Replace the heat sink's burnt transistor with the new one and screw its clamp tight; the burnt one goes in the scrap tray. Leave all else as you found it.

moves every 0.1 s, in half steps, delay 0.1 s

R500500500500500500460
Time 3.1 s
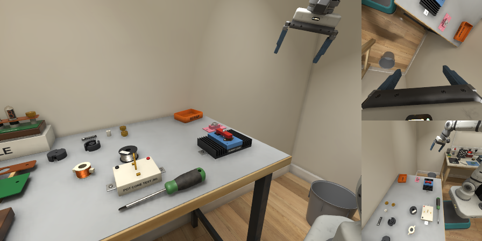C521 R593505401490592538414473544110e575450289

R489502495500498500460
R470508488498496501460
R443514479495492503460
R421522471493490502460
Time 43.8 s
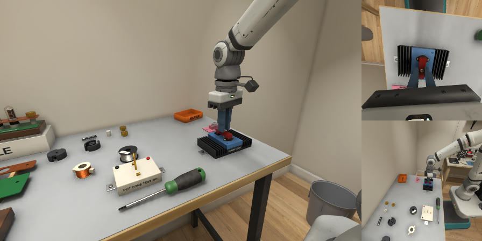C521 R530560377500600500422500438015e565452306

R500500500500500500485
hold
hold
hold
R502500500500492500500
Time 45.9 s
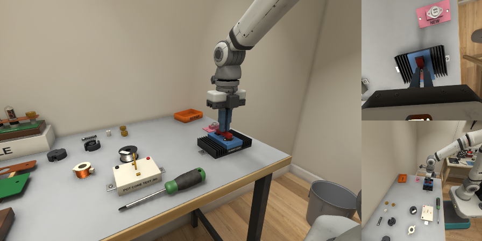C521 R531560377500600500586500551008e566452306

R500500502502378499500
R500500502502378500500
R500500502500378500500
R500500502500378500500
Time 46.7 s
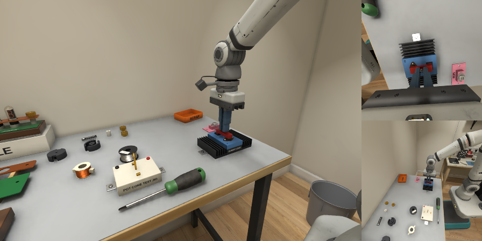C521 R531560377500600500440500580008e566452306

R500500500500378500500
R500500500500380500500
R500500500502380500500
R500500500502386500510
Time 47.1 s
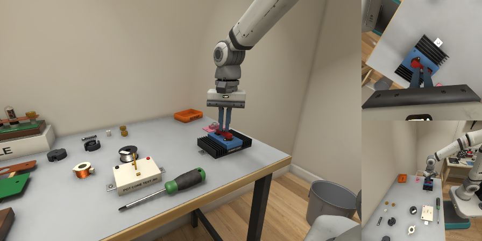C521 R530560377500600500402500520008e566452306

R500500500500424500507
R500500500500468500500
hold
hold
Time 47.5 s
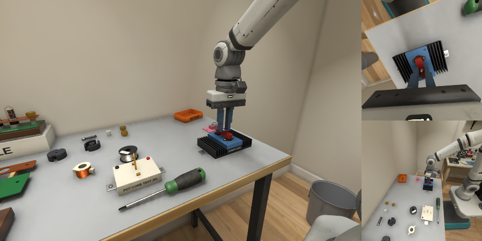C521 R530560377500600500403500476015e566452306

hold
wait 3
R500500500500546500517
R500500500500592500500
R500498500500618500500
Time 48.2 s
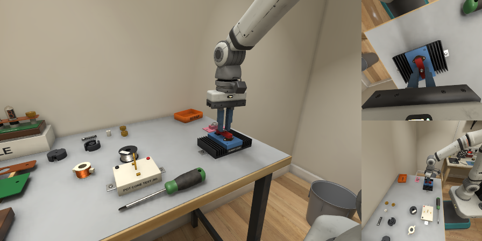C521 R530560377500600500400500495015e566452306

R500498500498620500500
R500500500498620500500
R500500500500620500500
R500500500500620500500
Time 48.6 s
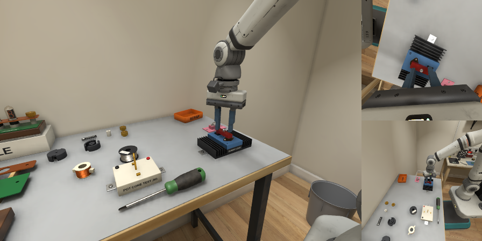C521 R530560377500600500428500570032e566452306

R500500498500620500500
R500500500498620500500
R500500500500620500500
R500500500500622502500
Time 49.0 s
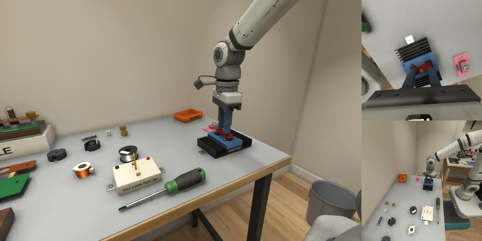C521 R530560377500600500503500600032e566452306

R500500500500622502500
R500498500500620500500
R500500500500612500500
R500502500507574506500
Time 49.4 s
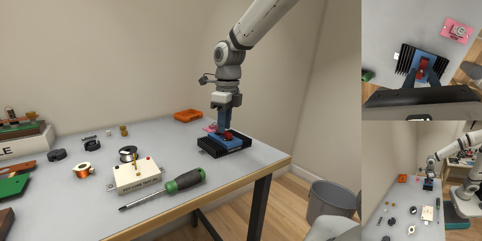C521 R530560377500600500576500565032e566452306

R500504500514532510500
R500506498525506515500
R500508498531500516500
R502508500535500517500
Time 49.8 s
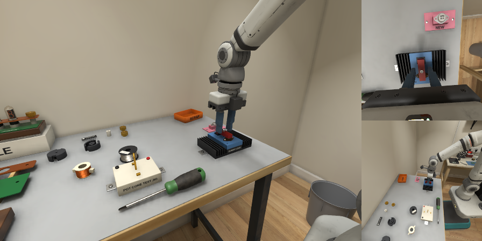C521 R530561377493599513589500546032e569451299

R500508500533500517500
R500508500527500515500
R500504500522498512500
hold
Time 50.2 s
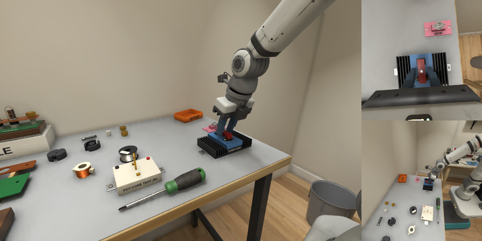C521 R530563377484594531589500546032e572450293

hold
R500500500
hold
hold
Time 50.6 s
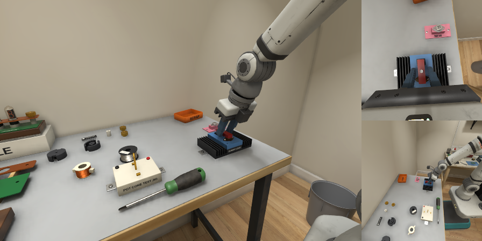C521 R530563377481592536588500547032e573450291

hold
R500500498500500500468
hold
hold
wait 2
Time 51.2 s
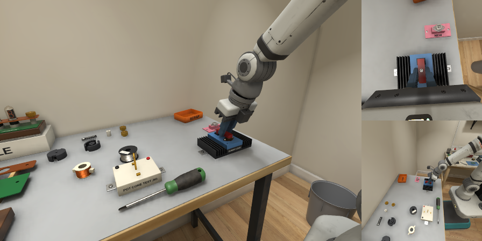C521 R531563377481592536588500547018e573450291

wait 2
R502492500
R502484500
R500484500
hold
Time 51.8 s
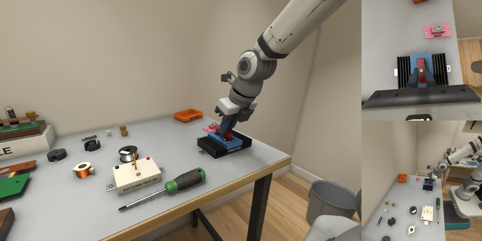C521 R531561377481592536588500547017e574450289

hold
hold
R500482502
R495468505502496500500
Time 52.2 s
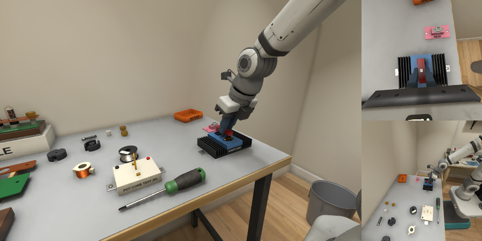C521 R531560377481592536588500547017e574450289

R485466519503486503500
R472480530505476505500
R462492544505468505500
R457496547506464508500
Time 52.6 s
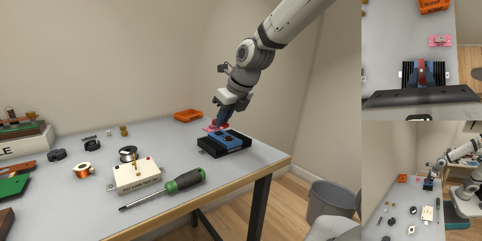C521 R526555382474590535581501559017e573450291

R456498551506462508500
R454498550506462508500
R455498548507460506500
R455500546509460506500
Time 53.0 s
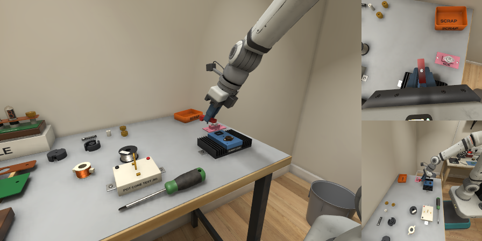C521 R517555392461587529563502578017e568451303

R457502547508462508500
R460510545506464508500
R468536535505472505500
R480562522503482503500
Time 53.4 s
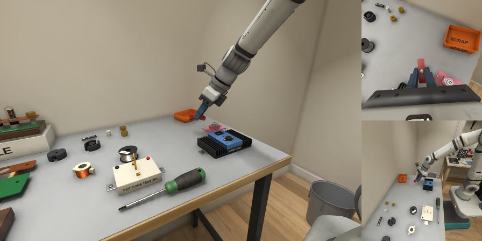C521 R510556400451584523544501590017e565454313

R491572510
R498564501502496500500
R500548498
R500530498500500500513
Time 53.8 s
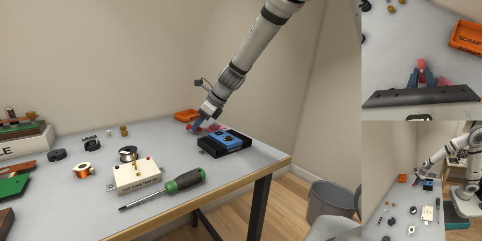C521 R508570402449583521538500592017e561458325

R502514500
hold
hold
hold
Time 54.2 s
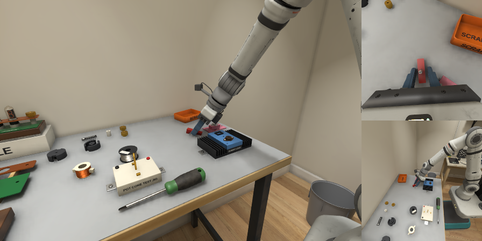C521 R508572402449584521539500592030e560459326

hold
R500482498
R502460499
R505434495500498500500
R510424492500496498500
R517430484502490492500
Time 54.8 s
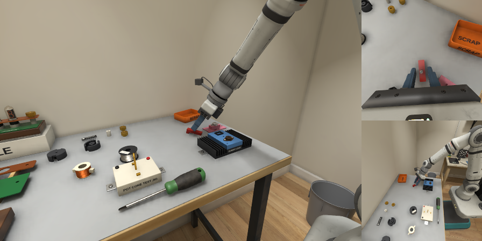C521 R508565402449584521538500592030e562457322

R523448475502482486500
R527474468501474482500
R530492464499470479500
R530502462500470477500
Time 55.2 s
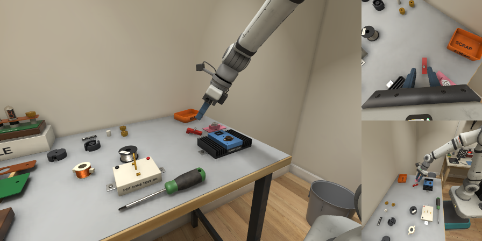C521 R513554396455588515525496597030e566453312

R531502460502470478500
R529502460502468478500
R531502460502468478500
R530502462500468477500
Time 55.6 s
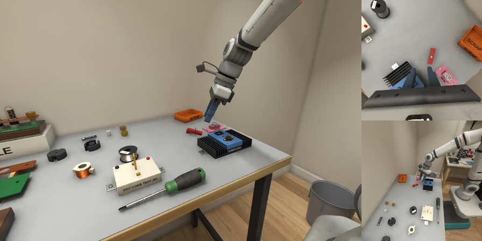C521 R519555388467594507503493600030e567452308

R530502462502470478500
R530502462500470477500
R532502463500470477500
R532500463502468478500
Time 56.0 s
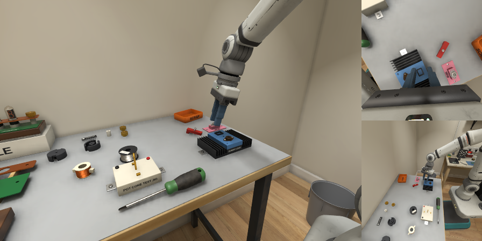C521 R525555382479598503483494598030e567452305

R532500463502468478500
R530502464501470480500
R526504470501476482500
R518512480499482487500
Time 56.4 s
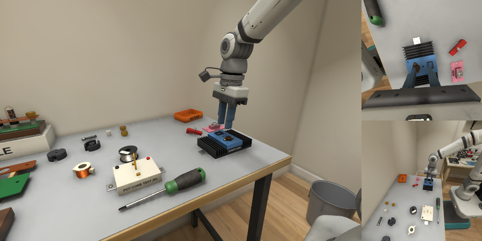C521 R532556374495600500460498592030e569451300

R509518488500490492500
R505516495
R503508497
R500500500500500500500
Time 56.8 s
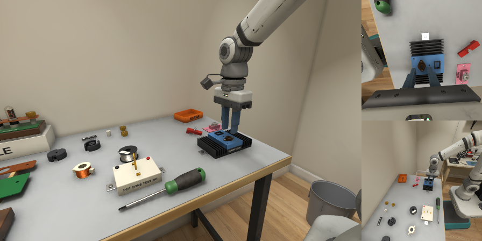C521 R534558371500600500454500589030e569451300

hold
hold
hold
R500514500
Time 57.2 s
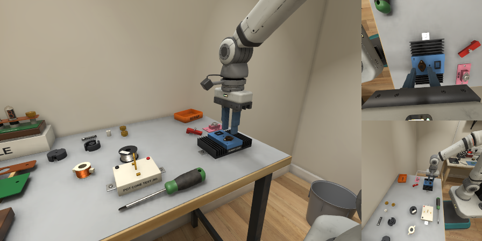C521 R533558371500600500454500589030e569451300

R500528500
R500532500
R500526502
R500514500
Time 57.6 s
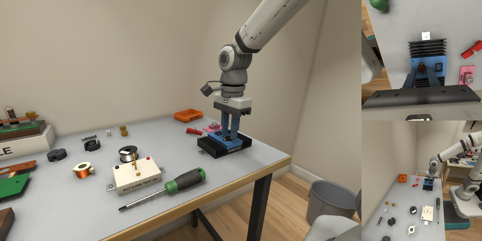C521 R533564371500600500454500589030e567451303

hold
hold
R500500500500500500470
hold
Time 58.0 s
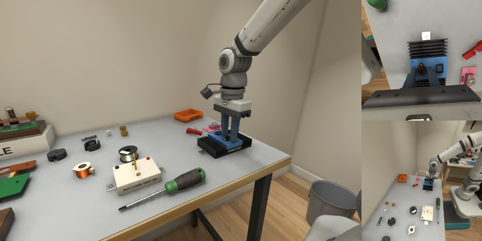C521 R533564371500600500454500589030e567452303

hold
hold
hold
hold
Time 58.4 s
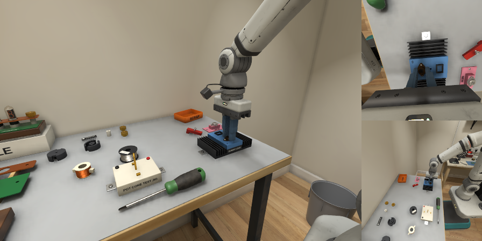C521 R533564372500600500454500589018e567452303

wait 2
R500486500
R500470500
R500454500
R500448502500502500500
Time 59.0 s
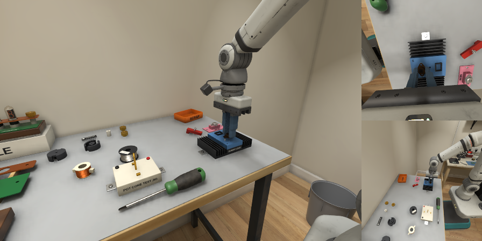C521 R533560371500600500454500589018e568451301

R492452515501508502500
R487464528500518506500
R480480545502526509500
R477492556503534511500
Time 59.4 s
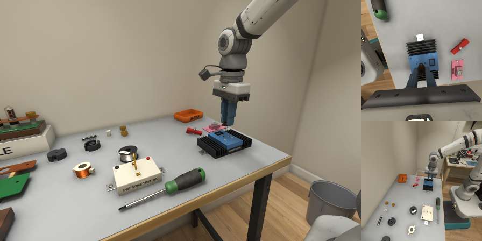C521 R531552376497600501464498593018e568451301

R474500561505536512500
R474500561505536514500
R474500561505536514500
R474498561505538512500
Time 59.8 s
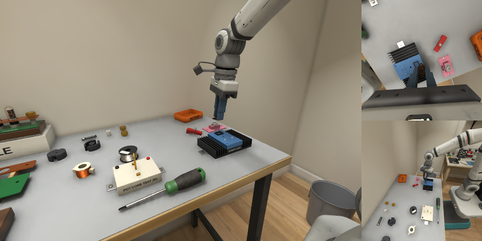C521 R526552389489599506489493599018e566453309

R473498563505538512500
R474500561505536512500
R476500562505536514500
R476498562503538513500
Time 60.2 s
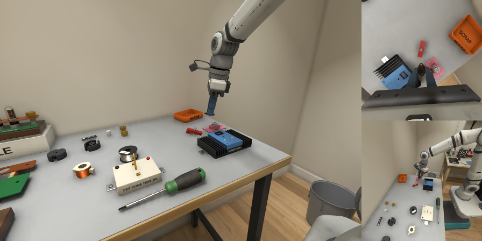C521 R521552401484598512515490598018e563455316

R475498564505538512500
R475498564505536512500
R474498561505536512500
R476498562505536514500
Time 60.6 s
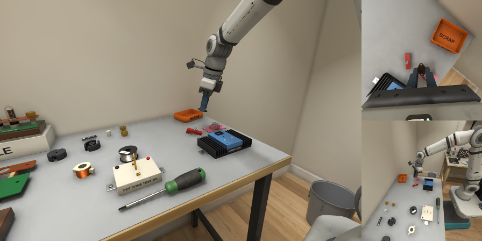C521 R516552414480596520541490591018e560458323

R476498562505538514500
R476498562505538514500
R476498562505536512500
R476498562505536512500
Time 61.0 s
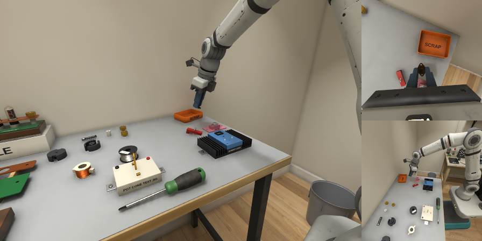C521 R511551427478593528563492577018e557461330

R478498562503536511500
R478500562503538513500
R478498562505538514500
R478500562505536512500
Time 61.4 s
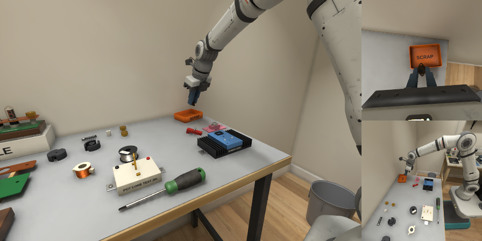C521 R507551439479591536582496558018e553466337

R480506555506532510500
R482518547504528509500
R489530528502518507500
R497536514
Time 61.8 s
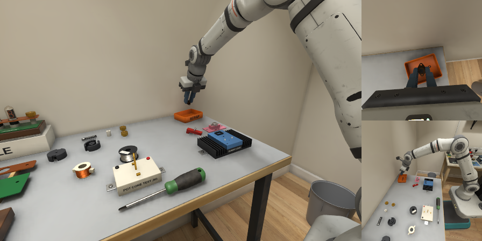C521 R503555449481589542591500541018e550470343

R500526502
hold
hold
hold
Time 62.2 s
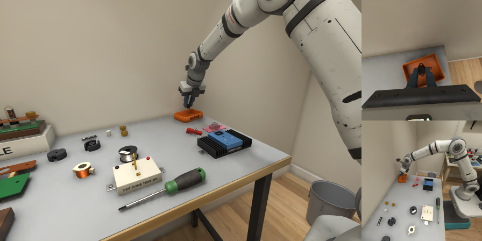C521 R503558449481588543591500541018e549471345

hold
R502516499
R504534499
R507550498
R505550497
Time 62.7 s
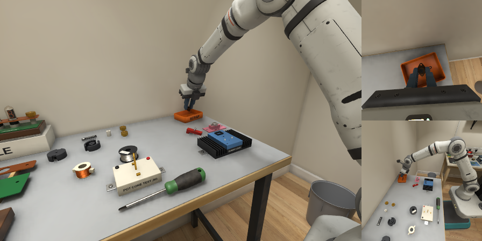C521 R504563449481588543591500541018e549473346

R503540497
R502526499500502500512
R502512500
hold
